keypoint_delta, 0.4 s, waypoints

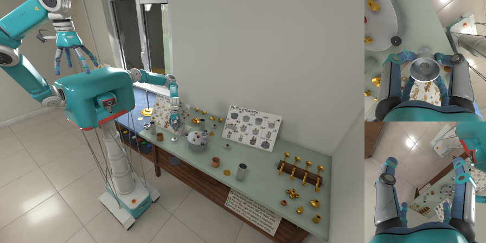R -407 183 664, 0 100 0, 61 0 79, 126, tips 0 -73 123, 72 0 123, 0 72 123, -72 0 123. L -57 776 1118, 1 100 -1, -43 0 -90, 52, tips 0 32 123, 33 0 123, 0 -34 123, -32 0 123. Base. Camera 970, 0 55 84, 100 0 0

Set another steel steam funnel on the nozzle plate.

R500500499t500500500i500500500m500500500r500500500 L631517457522500510478499494t500471486i461499479m502539479r538499479 B500500500
